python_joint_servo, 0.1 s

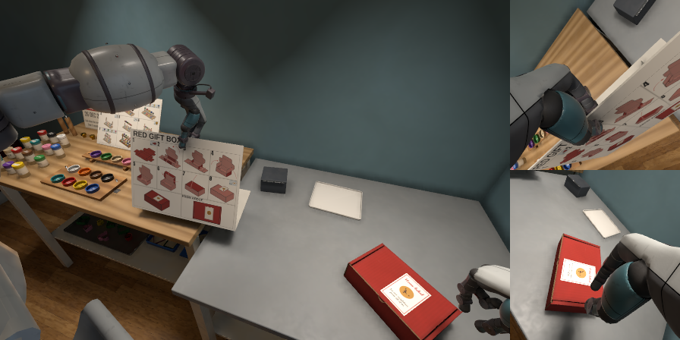R joints 27 31 -9 123 50 -94 -10, 561 -199 219, -1 -1 -100, 73 68 -1, 6, tips 21 40 153, 23 77 155, 9 55 93. L joints 110 80 -97 95 75 -94 24, 545 642 360, -54 14 -83, -82 -30 49, 0, tips 22 -54 152, 29 -72 154, 6 -72 153. Torso joints 556. Base. Head 35 36. Camera 116 51 752, 66 46 -59, 57 -82 0
right.servo_j([0.468, 0.535, -0.153, 2.155, 0.871, -1.634, -0.170])
right.gripper.move(0.006)
right.move_thumb(0.021, 0.040, 0.153)
right.move_index(0.023, 0.077, 0.155)
right.move_middle(0.009, 0.055, 0.093)
left.servo_j([1.911, 1.395, -1.689, 1.660, 1.303, -1.636, 0.419])
left.gripper.move(0.000)
left.move_thumb(0.022, -0.054, 0.152)
left.move_index(0.029, -0.072, 0.154)
left.move_middle(0.006, -0.072, 0.153)
torso.move(0.556)
base.move(0.000, 0.000, 0.000)
head.move(0.610, 0.628)

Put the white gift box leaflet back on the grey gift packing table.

right.servo_j([0.468, 0.536, -0.152, 2.157, 0.872, -1.634, -0.170])
right.move_thumb(0.021, 0.040, 0.154)
right.move_index(0.023, 0.077, 0.154)
left.servo_j([1.905, 1.350, -1.677, 1.735, 1.323, -1.672, 0.530])
left.move_thumb(0.024, -0.073, 0.143)
left.move_index(0.029, -0.057, 0.148)
left.move_middle(0.007, -0.066, 0.151)
